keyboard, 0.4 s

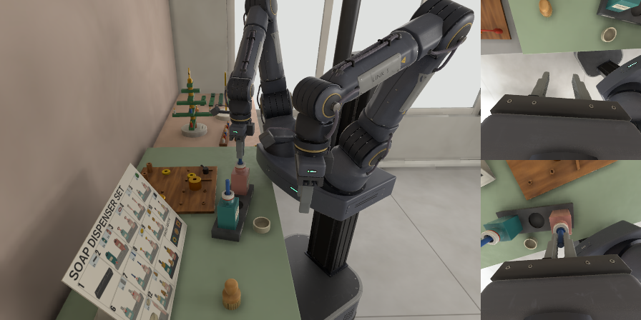R 0 486 878, 0 100 0, 23 0 97, 11. L 136 391 503, 0 100 0, 11 0 99, 46. Base. Camera 672, 0 50 86, 100 0 0

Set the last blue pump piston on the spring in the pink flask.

R> f8 x11
